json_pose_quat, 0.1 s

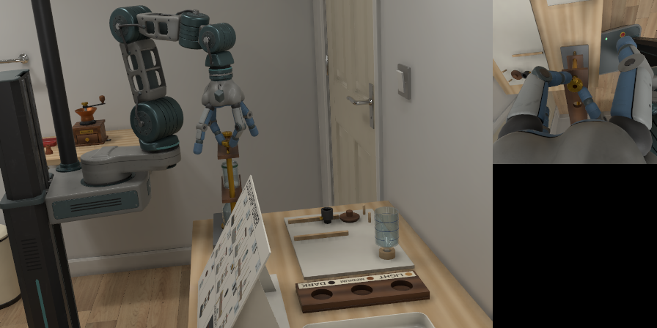R 388 -215 308, 0 0 -100, -53 85 0, 23, tips 0 -21 157, 98 0 156, 0 21 157, -97 0 156. Base. Camera 177 -1686 692, 16 94 -29, 98 -20 -8
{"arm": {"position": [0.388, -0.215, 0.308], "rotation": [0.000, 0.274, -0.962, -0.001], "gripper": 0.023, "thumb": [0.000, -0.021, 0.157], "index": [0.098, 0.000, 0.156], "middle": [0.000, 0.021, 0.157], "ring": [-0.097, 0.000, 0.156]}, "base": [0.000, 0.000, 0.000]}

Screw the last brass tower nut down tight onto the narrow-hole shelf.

{"arm": {"position": [0.388, -0.215, 0.303], "gripper": 0.008, "thumb": [0.000, -0.012, 0.153], "index": [0.097, 0.000, 0.156], "middle": [0.000, 0.004, 0.148], "ring": [-0.098, 0.000, 0.156]}}
